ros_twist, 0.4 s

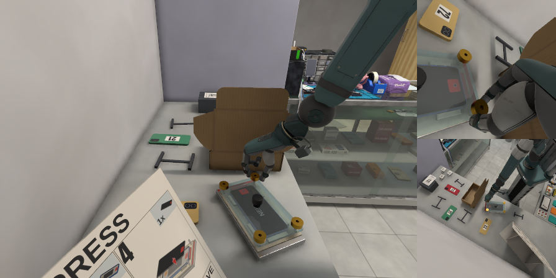R 544 167 51, 0 0 -100, 95 30 0, 12, tips 15 27 125, 15 64 126, 7 45 69. Base. Camera 291 636 452, 59 -64 -49, -73 -68 1

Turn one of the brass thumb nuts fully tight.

twist: {linear: {x: 0.000, y: 0.000, z: 0.000}, angular: {x: 0.00, y: 0.00, z: 0.00}}
gripper: {position: 0.015}
thumb: {thumb_x: -0.028, thumb_y: -0.002, thumb_z: 0.001}
index: {index_x: 0.028, index_y: 0.001, index_z: 0.000}
middle: {middle_x: 0.000, middle_y: 0.000, middle_z: 0.000}
cmd_vel: {linear: {x: 0.000, y: 0.000}, angular: {z: 0.000}}
